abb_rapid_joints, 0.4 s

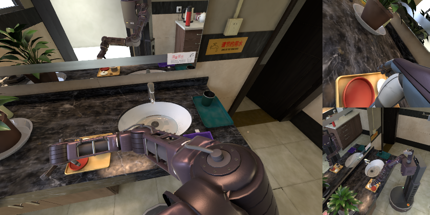R joints 50 7 -68 79 15 -75 56, 559 65 68, 4 -4 -100, 99 13 3, 81, tips 13 -14 101, 17 93 102, 3 93 103, -10 94 100, -24 92 83. Torso joints 720. Base. Head -44 46. Camera 109 -58 638, 49 -48 -72, -70 -71 0
MoveAbsJ [50.2,7.3,-67.6,79.5,14.8,-74.9,56.5], vmax, fine, tool0;
g_MoveTo 80.6;
Set_thumb [13.0,-14.3,101.1];
Set_index [17.3,93.2,102.4];
Set_middle [3.4,93.4,103.0];
Set_ring [-10.2,94.5,99.6];
Set_little [-23.6,91.6,83.1];
Set_torso [719.9];
Set_base [0.0,0.0,0.0];
Set_head [-44.5,46.3];

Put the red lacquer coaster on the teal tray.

MoveAbsJ [51.5,8.2,-70.1,78.8,16.4,-74.4,58.0], vmax, fine, tool0;
Set_thumb [12.7,-14.4,101.6];
Set_index [17.3,93.4,102.3];
Set_middle [3.6,93.7,103.7];
Set_ring [-10.2,94.3,99.7];
Set_little [-23.6,91.5,83.1];
Set_base [0.1,0.0,0.0];
Set_head [-44.4,46.3];
